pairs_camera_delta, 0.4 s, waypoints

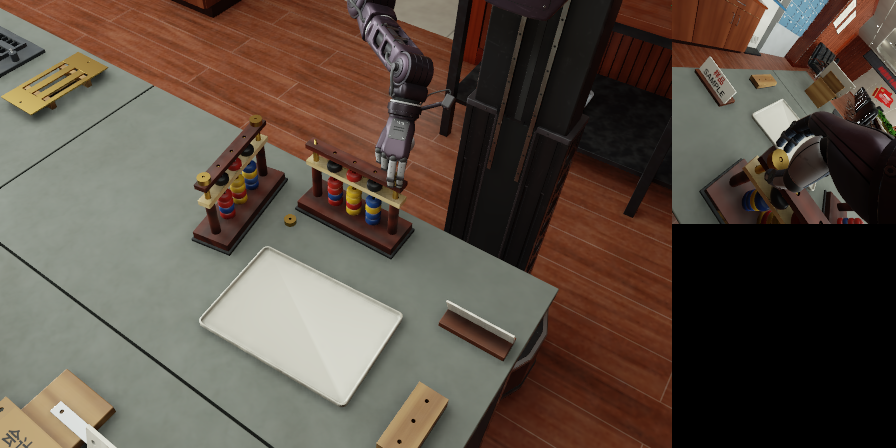R 124 -96 1236, -1 68 73, -31 69 -65, 31, tips 14 18 104, 20 61 105, 5 62 105, -8 35 50, -18 34 45. Base. Camera 1061, -1 -66 -75

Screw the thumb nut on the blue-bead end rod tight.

position x=-1 y=+0 z=+1 rotation rx=-1.0 ry=-25.3 rz=-29.4 grip=+1 thumb thumb_x=-2 thumb_y=-1 thumb_z=+0 index index_x=+0 index_y=+1 index_z=+0 middle middle_x=+0 middle_y=+0 middle_z=+0 ring ring_x=-1 ring_y=+0 ring_z=+3 little little_x=+1 little_y=-1 little_z=+2 | base forward=+0 left=+0 turn_left=+0.0
